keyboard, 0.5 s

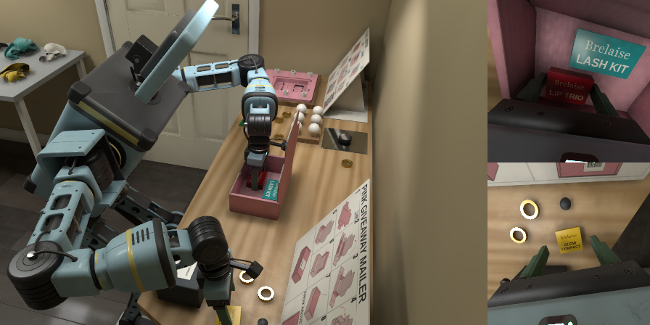R -34 777 520, 17 98 -1, -5 0 -100, 80. L 49 826 1026, 0 100 0, -28 0 -96, 83. Base. Camera 844, 0 59 80, 100 0 0

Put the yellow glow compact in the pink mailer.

R> d1 f36 e1 L> r42
